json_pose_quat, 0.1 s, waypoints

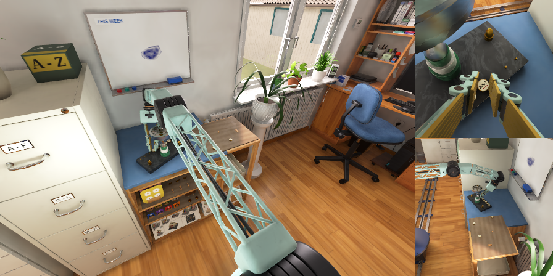R 976 0 61, -47 27 -84, 50 87 0, 22. Base. Camera 53 164 817, 67 -42 -62, -54 -84 0
{"arm": {"position": [0.976, 0.000, 0.061], "rotation": [0.273, -0.247, -0.927, -0.071], "gripper": 0.022}, "base": [0.000, 0.000, 0.000]}

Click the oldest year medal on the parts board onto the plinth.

{"arm": {"position": [0.976, 0.000, 0.056], "rotation": [0.269, -0.250, -0.927, -0.073], "gripper": 0.012}}
